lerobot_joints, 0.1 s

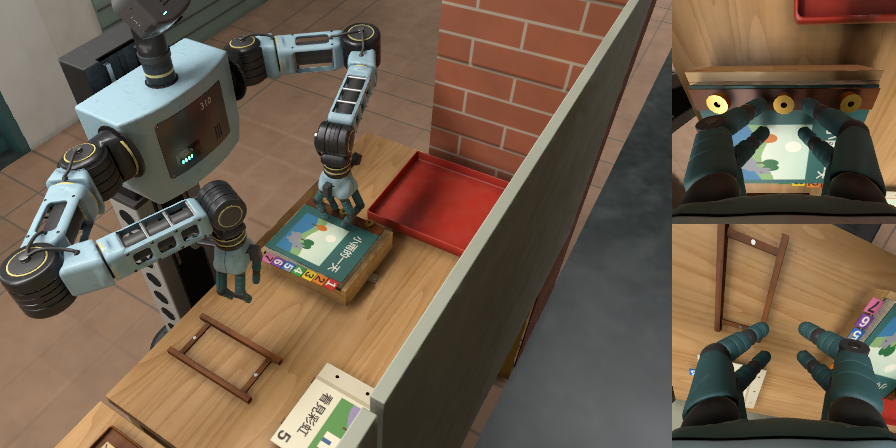R joints 96 61 -91 128 -85 92 138, 377 -195 153, 0 0 -100, -32 95 0, 30, tips 19 -23 131, 19 23 131, -19 23 131, -19 -24 131. L joints 94 43 -99 118 -91 82 73, 399 119 94, 0 0 -100, 100 -2 0, 34, tips 19 25 131, 19 -25 131, -19 -25 131, -19 24 131. Torso joints 676. Base. Camera 955 -671 1048, -41 57 -71, 84 54 -5
{"right_j1.pos": 96.3, "right_j2.pos": 61.1, "right_j3.pos": -90.7, "right_j4.pos": 127.7, "right_j5.pos": -85.0, "right_j6.pos": 91.8, "right_j7.pos": 137.9, "right_grip.pos": 27, "right_thumb_x.pos": 18.6, "right_thumb_y.pos": -23.1, "right_thumb_z.pos": 130.9, "right_index_x.pos": 18.6, "right_index_y.pos": 22.9, "right_index_z.pos": 131.1, "right_middle_x.pos": -18.6, "right_middle_y.pos": 22.9, "right_middle_z.pos": 131.1, "right_ring_x.pos": -18.6, "right_ring_y.pos": -23.6, "right_ring_z.pos": 131.2, "left_j1.pos": 93.8, "left_j2.pos": 43.4, "left_j3.pos": -99.4, "left_j4.pos": 118.0, "left_j5.pos": -90.6, "left_j6.pos": 82.4, "left_j7.pos": 73.2, "left_grip.pos": 31, "left_thumb_x.pos": 18.7, "left_thumb_y.pos": 25.3, "left_thumb_z.pos": 131.3, "left_index_x.pos": 18.6, "left_index_y.pos": -25.2, "left_index_z.pos": 131.0, "left_middle_x.pos": -18.6, "left_middle_y.pos": -24.7, "left_middle_z.pos": 131.3, "left_ring_x.pos": -18.6, "left_ring_y.pos": 24.3, "left_ring_z.pos": 130.8, "t1.pos": 676.4, "forward.pos": 0.0, "left.pos": 0.0, "turn_left.pos": 0.0}

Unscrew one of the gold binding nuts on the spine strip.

{"right_j1.pos": 96.3, "right_j2.pos": 61.1, "right_j3.pos": -90.7, "right_j4.pos": 127.7, "right_j5.pos": -85.0, "right_j6.pos": 91.8, "right_j7.pos": 137.9, "right_grip.pos": 27, "right_thumb_x.pos": 18.6, "right_thumb_y.pos": -23.3, "right_thumb_z.pos": 130.6, "right_index_x.pos": 18.6, "right_index_y.pos": 22.8, "right_index_z.pos": 131.1, "right_middle_x.pos": -18.6, "right_middle_y.pos": 22.7, "right_middle_z.pos": 131.1, "right_ring_x.pos": -18.6, "right_ring_y.pos": -23.7, "right_ring_z.pos": 130.5, "left_j1.pos": 93.5, "left_j2.pos": 44.8, "left_j3.pos": -99.2, "left_j4.pos": 120.9, "left_j5.pos": -91.6, "left_j6.pos": 82.7, "left_j7.pos": 40.3, "left_grip.pos": 31, "left_thumb_x.pos": 18.7, "left_thumb_y.pos": 25.4, "left_thumb_z.pos": 131.2, "left_index_x.pos": 18.6, "left_index_y.pos": -25.3, "left_index_z.pos": 131.0, "left_middle_x.pos": -18.6, "left_middle_y.pos": -24.8, "left_middle_z.pos": 131.4, "left_ring_x.pos": -18.6, "left_ring_y.pos": 24.4, "left_ring_z.pos": 130.8, "t1.pos": 676.5, "forward.pos": 0.0, "left.pos": 0.0, "turn_left.pos": 0.0}
